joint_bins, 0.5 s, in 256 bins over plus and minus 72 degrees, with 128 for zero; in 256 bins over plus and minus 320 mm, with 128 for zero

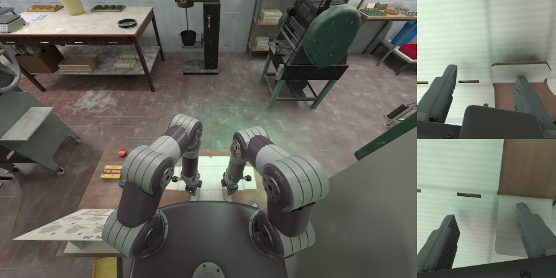R joints -18 26 79 77 1 -6 -88, 306 -110 43, 7 2 -100, -96 -25 -8, 70. L joints -25 48 42 104 1 -18 -81, 301 77 44, 7 -3 -100, -96 26 -8, 70. Torso joints 885. Base. Head 0 54. Camera 15 0 911, 58 0 -81, 0 -100 0

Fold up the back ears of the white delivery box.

125 137 129 119 127 127 145 190 125 136 128 121 126 127 145 190 128 128 128 128 128 128
